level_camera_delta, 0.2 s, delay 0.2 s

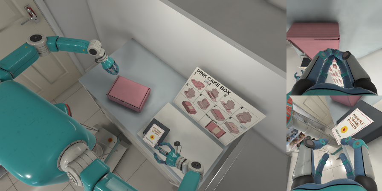R 85 903 97, -69 54 49, 48 84 -26, 44, tips 0 -29 123, 29 0 123, 0 28 123, -28 0 123. L -177 907 580, 44 88 -20, -27 33 90, 0, tips 0 5 124, 6 0 125, 0 -6 123, -7 0 124. Base. Camera 1886, 0 91 42, 100 0 0

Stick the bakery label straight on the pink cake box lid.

R502532497499505502501t500500500i500500500m500500500r500500500 L500501500t500484490i475500483m500520487r521500486 B500500500
